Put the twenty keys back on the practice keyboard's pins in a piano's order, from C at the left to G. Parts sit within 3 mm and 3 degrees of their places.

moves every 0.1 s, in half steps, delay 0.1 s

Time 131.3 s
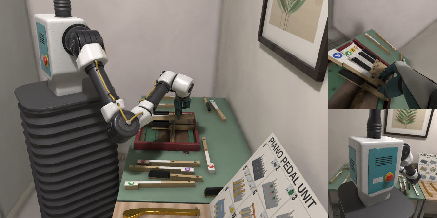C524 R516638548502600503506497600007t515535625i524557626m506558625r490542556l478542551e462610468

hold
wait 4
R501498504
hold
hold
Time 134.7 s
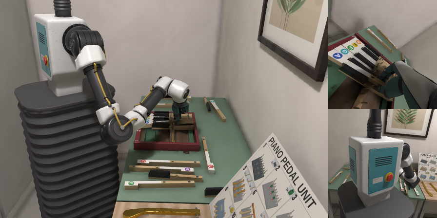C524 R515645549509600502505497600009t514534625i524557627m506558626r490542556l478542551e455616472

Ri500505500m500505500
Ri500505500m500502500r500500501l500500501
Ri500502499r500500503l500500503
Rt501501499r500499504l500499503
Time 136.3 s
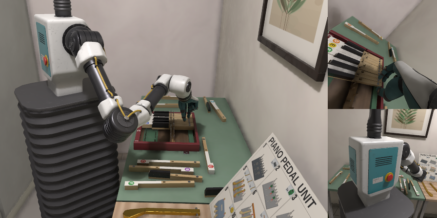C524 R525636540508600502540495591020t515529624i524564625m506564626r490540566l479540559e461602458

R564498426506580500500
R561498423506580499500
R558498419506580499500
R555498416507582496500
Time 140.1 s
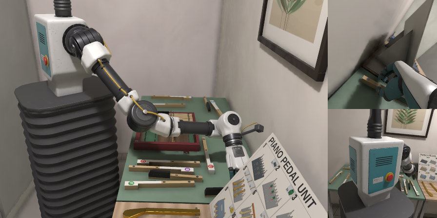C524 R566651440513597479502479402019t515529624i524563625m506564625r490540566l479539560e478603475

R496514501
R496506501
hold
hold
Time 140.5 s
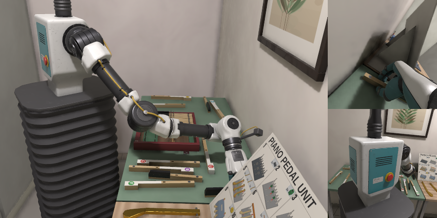C524 R566655440513597479502479402019t515529624i524563625m506564625r490540566l479539560e478604478

hold
Rt500505500i500496500m500496500
hold
Rt500505500i500496500m500496500
Rt500504500i500496500m500496500
R498496500t500499500i500498500m500496500
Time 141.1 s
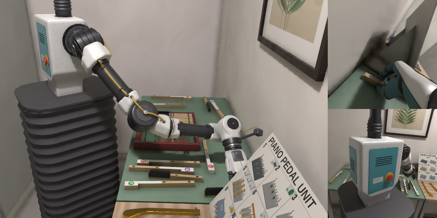C524 R566655440513597479502479402012t515534624i524560625m506560625r490540566l479539560e478604478

Rt500502499i500499500m500500499
Rt501509497i499498499m500498498r500500498l500500499
Rt502515495i499495498m500496498r500500497l501500497
R498490500t501514496i499494498m500494498r500500497
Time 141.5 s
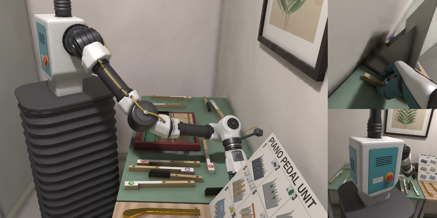C524 R566655440513597479502479402010t515534624i524559625m506559625r490540566l478539559e478604478

R496482501r500500497l501501497
R496464501r500500497
R496444501r500500497l500500498
R498424500r500500497l500500498
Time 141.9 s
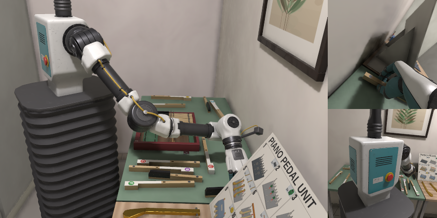C524 R566652440513597479502479402008t515536624i524559625m506559625r490540562l479540556e478604476

R497414503
R497416503r500501497l500501498
R496432501
R498454500
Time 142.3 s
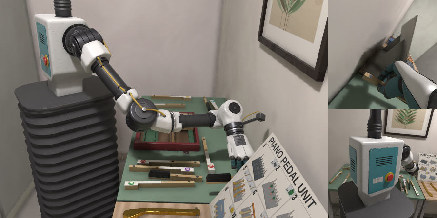C524 R566638440513597479502479402008t515536624i524559625m506559625r490540559l479540553e477599469

Rr500501499l500501498
hold
hold
R496496507r499501499
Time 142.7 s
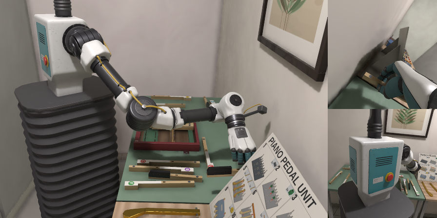C524 R566633440513597479502479402008t515536624i524559625m506559625r490541557l478541551e478596467

R494496518500498500500
R491496548500494500500
R488496575500490500500
R484496607500486500500
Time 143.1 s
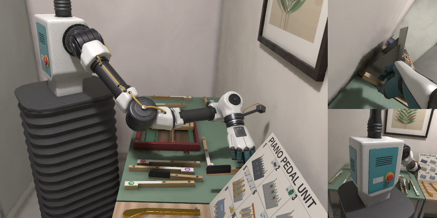C524 R566633443513597480504479402008t515536624i524559625m506559625r490542556l478542551e477597468

R482496624502484501500
R481498637502484501500
R482496634502484501500
R481498637502482500500
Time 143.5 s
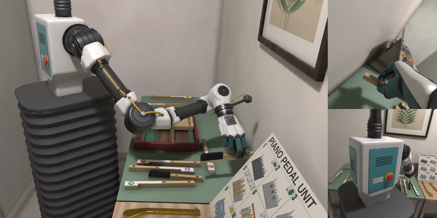C524 R563633465515597482513480403008t515536624i524559625m506559625r490542556l478542551e476606477

R483496636502482500500
R481498637502482501500
R482496634502484501500
R480498635502482501500
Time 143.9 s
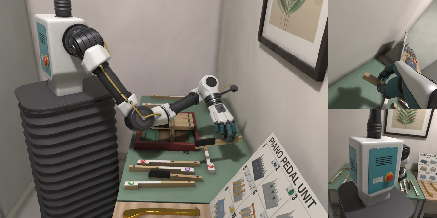C524 R560633492517597484524481405008t515536624i524559625m506559625r490542556l478542551e474615496

R480498635502482500500
R480498635502482501500
R481498630502484501500
R482496618502484501500
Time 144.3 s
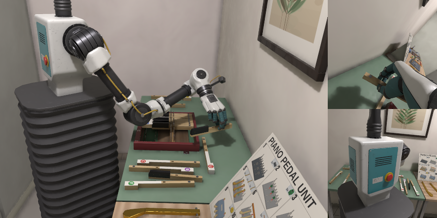C524 R557633518517598488535482408008t515536624i524559625m506559625r490542556l478542551e470619518

R485496597500488500500
R490496566500492500500
R493498537500496500500
hold
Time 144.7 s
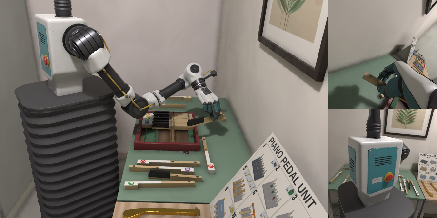C524 R554633538518598489543482411008t515536624i524559625m506559625r490542556l478542551e466618534

R497496503502498500500
hold
hold
B500500499
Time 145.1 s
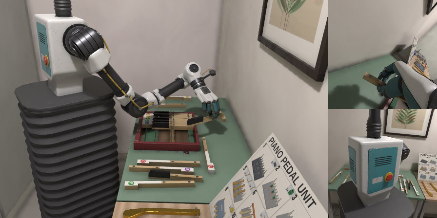C524 R554633539518598490544483412008t515536624i524559625m506559625r490542556l478542551e466618535

R498496500 B501505492
B503515480
B505528464
B507539450
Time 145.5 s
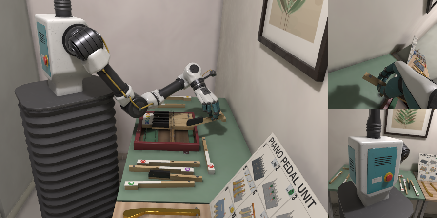C524 R553633537517598490542484411008t515536624i524559625m506559625r490542556l478542551e464618535

B509547438
B511553431
B513557425
B513558423
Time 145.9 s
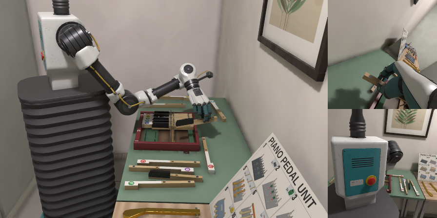C524 R542632530516598487527483405008t515536624i524559625m506559625r490542556l478542551e455618542

B513557424
B512554428
B510548436
B508539447
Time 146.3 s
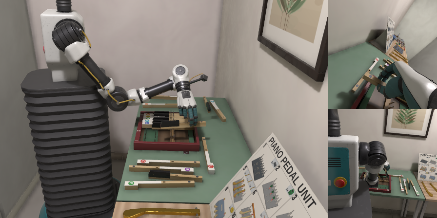C524 R527633521513598484506483402008t515536624i524559625m506559625r490542556l478542551e444618551

B506530459
B504519474
hold
hold
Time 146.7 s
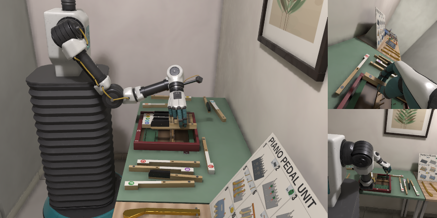C524 R518633518510598482494483402008t515536624i524559625m506559625r490542556l478542551e440618558

hold
hold
hold
hold
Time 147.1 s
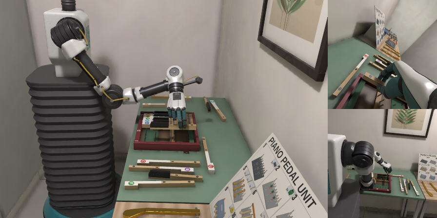C524 R518633516510598483494484402008t515536624i524559625m506559625r490542556l478542551e439618558

hold
hold
hold
hold
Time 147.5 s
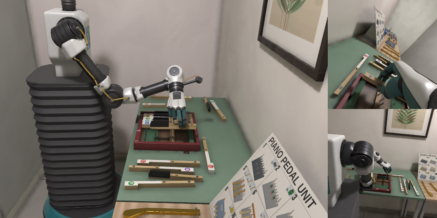C524 R518633518510598483494483402008t515536624i524559625m506559625r490542556l478542551e439618558

R499498502
R499506504
R501516504
R499522502
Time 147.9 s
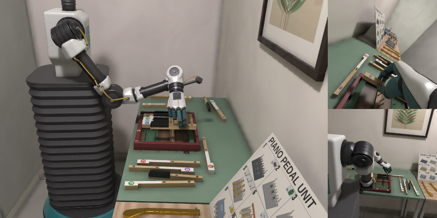C524 R518633517510598483494483402008t515536624i524559625m506559625r490542556l478542551e439618558

R498522500500500498500
R498514500
hold
hold
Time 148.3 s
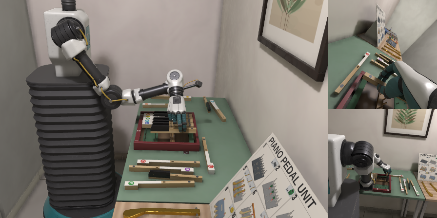C524 R518638517511598482494483402008t515536624i524559625m506559625r490542556l478542551e438619558

hold
Rt502512496i499494498m499493497r500501500
hold
hold
R497500503500498500500
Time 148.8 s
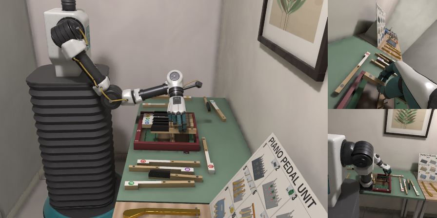C524 R518638517511598482494483402008t516536624i524559625m506558625r490543556l478542551e438619558

R497506503
R499510502
R498510500
R498512500
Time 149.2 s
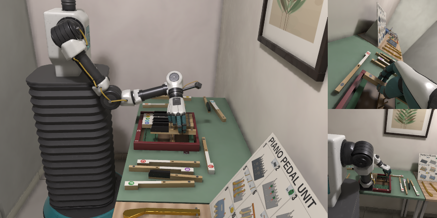C524 R518640517511598483494483402008t516536624i524559625m506558625r490543556l478542551e437619558

R498516500
R499518502
R499520502
R497520503
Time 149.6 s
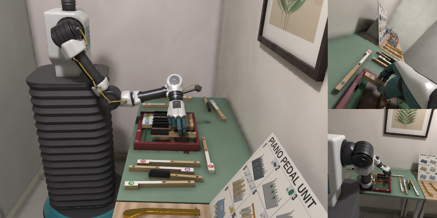C524 R518643517511598483494483402008t516536624i524559625m506558625r490543556l478542551e436620558

R497520503
R497516503
R499510502t500512496m500494497
R499504502
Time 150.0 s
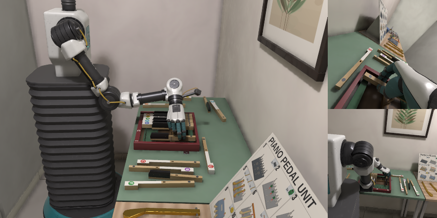C524 R518648517511598483494483402008t516536624i524559625m506558625r490543556l478542551e435621558

hold
hold
hold
hold
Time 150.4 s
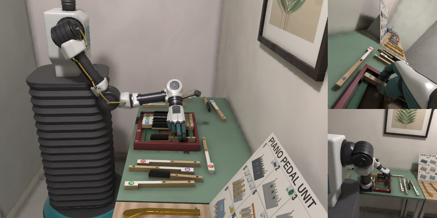C524 R518649518511598483495483402008t515536624i524559625m506559625r490543556l478542551e435621558

Rt501506499i499497499m500497499
Rt501500500i500499500m500499500
Rt500498500i500502500m500502500
Rt500498500i500503500m500503500
hold
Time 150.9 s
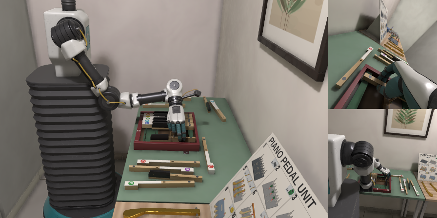C524 R518649517511598483494483402011t515534625i524559625m506560625r490543556l478542551e435621558

Rm500501500
Rt500499500r500500503l500499501
Rr500499504l501498505
R498488500t500499500r500496505l500499504
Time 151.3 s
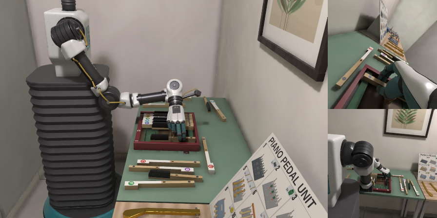C524 R518649518511598483494483402014t515533624i524562625m506562625r490543558l478541551e435621558

R498476500t500499500r500498505l500499503
R499456496t500497500i500502500m500502500r500501504l500500502
R497434488500500502500r500501503
R493432465503498503500i500502500r500500502l501500502
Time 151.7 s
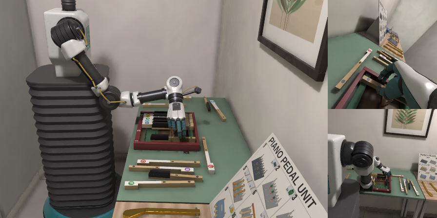C524 R518644517511598483494483402017t515530624i524563625m506563625r490541564l478540556e436620558

R488452435505498503500
R482476403505498505500r500499501l500500502
R479490384506496507500l500500502
R479494373506496507500r500500501
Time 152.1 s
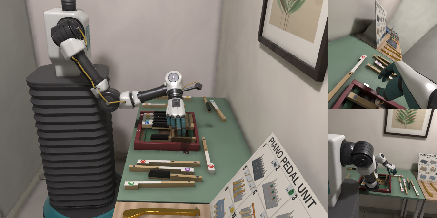C524 R516636503509599486496486401020t515529624i524564625m506564625r490540565l478540558e437619548

R478496371508496506500
R478494370508496506500
R478494371506496507500
R476498372506496507500
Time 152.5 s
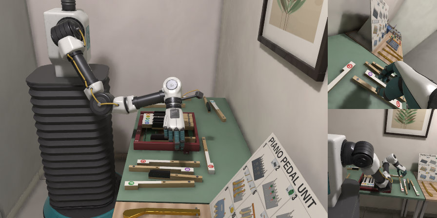C524 R512636478504600491500491400020t515529624i524564625m506564625r490540566l478540559e434614527

R478508378505496505500
R481524391505496505500t500503499i500499500m500499500
R485544415t501508498i499497499m500497499r500500498l501500499
R489548447502498501500t500503500i500499500m500499500r500500499l501500500
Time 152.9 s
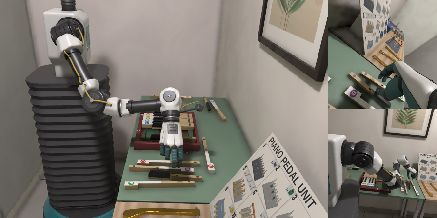C524 R508640455500600496503496400018t515531624i524564625m506563625r490540566l478540559e432606511

R494538475t501506499i500497499m500498499r500500498l500500499
R496520493t501509498i500495499m500496499r500500497l500500497
Rt500497501i500500501m500500501r500500501l500499501
Ri500502501m500502501l500500502
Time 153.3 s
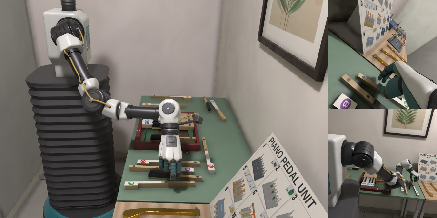C524 R507647450500600497503497400005t516540622i523559624m506560624r490540563l479540557e432605510

Rt499492502l500500502
hold
hold
R499504502t500498500i500502500m500502500
R498514500
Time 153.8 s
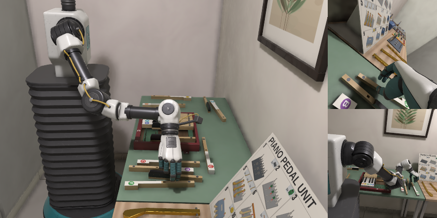C524 R507647450500600496503496400016t515531625i524562625m506562625r490540566l479539559e432605510

R496526501
R496530501498500500500
R496528501
R499522502
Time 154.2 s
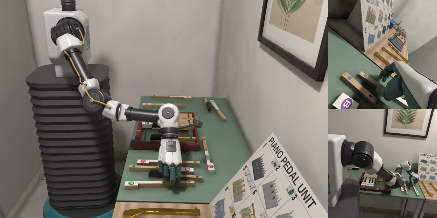C524 R507652450500600496503496400019t515530625i524564625m506564625r490540566l479539559e432606512

R499512502
R499506502
hold
hold
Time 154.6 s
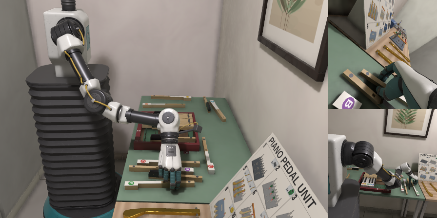C524 R507656450500600496503496400019t515530625i524564625m506564625r490540566l479539559e433606513

hold
Rt500506500i500495500m500495500
hold
Rt500506500i500495500m500495500
Rt500505500i500495500m500495500
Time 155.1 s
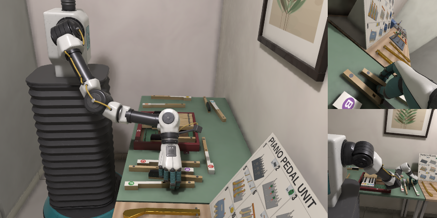C524 R507656449500600496503496400011t515534625i524560626m506560625r490540566l479539559e433606513

Rt500501500i500499500m500499500
Rt500507498i499497499m500498499
Rt501513495i499495497m500496497r500500497l500500497
Rt502516494i499493497m500494497l501500497
R497490503r500500497
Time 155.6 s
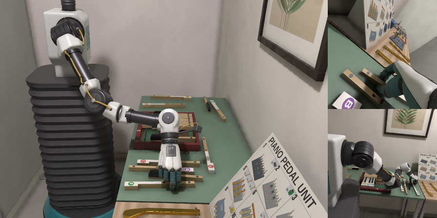C524 R507656449500600496503496400008t515536625i524559626m506559625r490540565l478539559e433606513

R497480503i499492498m499493497r500500497l501501498
R498460500t501514495l501501498
R498438500r500500497l500500498
R499424502r500500497l500500498
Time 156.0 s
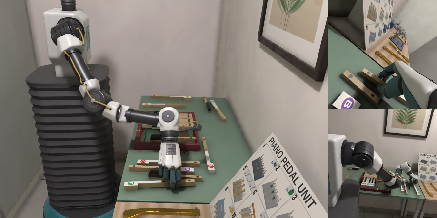C524 R507653449500600496503496400008t515536624i524559626m506559625r490540561l479540555e432606512

R497426503
R497448503t502514495r500501497l500501498
R499470502
hold
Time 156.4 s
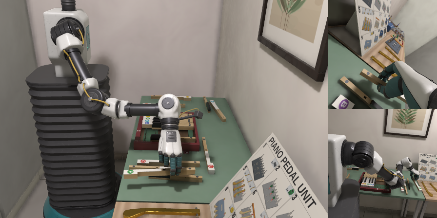C524 R507641450500600495503495400008t515536624i524558626m506559625r490540558l479540553e431604508

Ri498493497r500501499l500501499
hold
R497494503
R498482509r499501499
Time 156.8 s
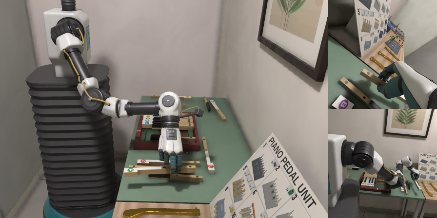C524 R507640450500600496503496400008t515536624i524558625m506559625r490542557l478542551e432603508

R499470521500502500500
R504460549
R508464581500502500500
R512474613500504498500
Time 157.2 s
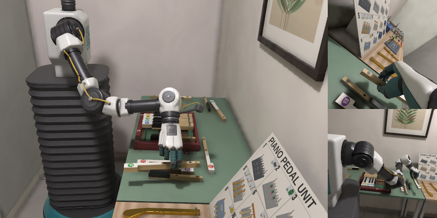C524 R508636453500600496502496400008t515536624i524558625m506559625r490542556l478542551e432604509

R512488631
R512494639501504498500
R513496643501504498500
R515496641500506498500
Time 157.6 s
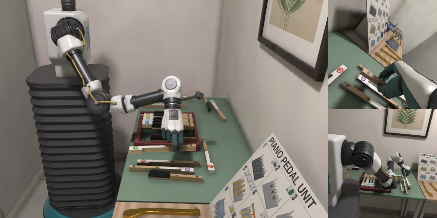C524 R510633476501600495500495400008t515536624i524558625m506559625r490542556l478542551e434611521

R515498641500504498500
R514496637500504498500
R512500631501504498500
R509510609
